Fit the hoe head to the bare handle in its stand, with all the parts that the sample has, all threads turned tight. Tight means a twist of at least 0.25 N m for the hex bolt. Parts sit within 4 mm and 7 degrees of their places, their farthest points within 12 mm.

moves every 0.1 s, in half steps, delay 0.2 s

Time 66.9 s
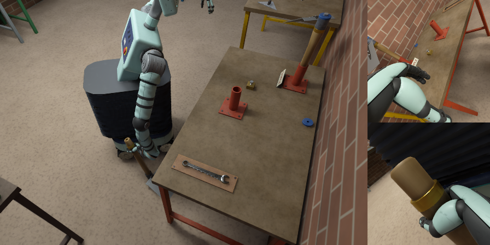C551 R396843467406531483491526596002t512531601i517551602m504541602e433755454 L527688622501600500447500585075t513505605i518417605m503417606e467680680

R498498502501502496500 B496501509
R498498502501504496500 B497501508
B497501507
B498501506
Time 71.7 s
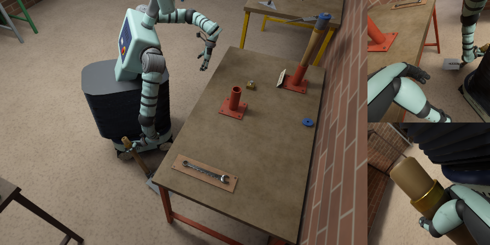C551 R394844465437511423435546560002t512531601i517550602m505540602e439761465 L517736552453586519483470594075t513505605i518417605m503417606e503703630

R493500503491500484500t507530484
R493500503491500486500
R495496503492500488500
R496492501493500493500t509529484m499492496
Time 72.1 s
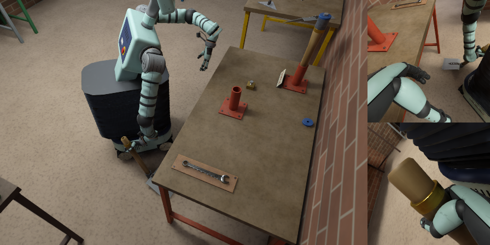C551 R392845466438513423439554558002t510531601i517550602m505542603e437760463 L517736552453586519483470594075t513505605i518417605m503417606e503703630

R496486501
R496480501498500498500
R496474501500500498500t512530485i500492498m502493498
R496470501500500500500
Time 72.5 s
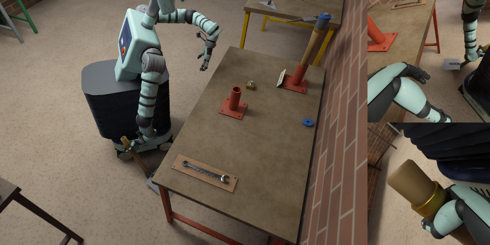C551 R392843466438513422441557556002t507531600i517548602m501543603e436758461 L517736551453586519483470594075t513505605i518417605m503417606e503703630

R498468500500500500500t513530485m503490496
R500464500502500500500i500491497m502489494
R500466500502500502500
R498472500502500502500
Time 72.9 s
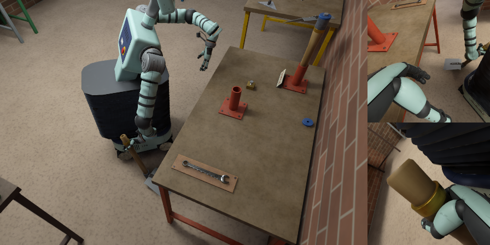C551 R392838466438512422439554557002t510531600i517549602m506543603e435755456 L517736551453586519483470594075t513505605i518417605m503417606e503703630

R500480500
R500486500499500496500t511529484m502492497
R500490502499500496500m502493498
Rt511529484m501491496
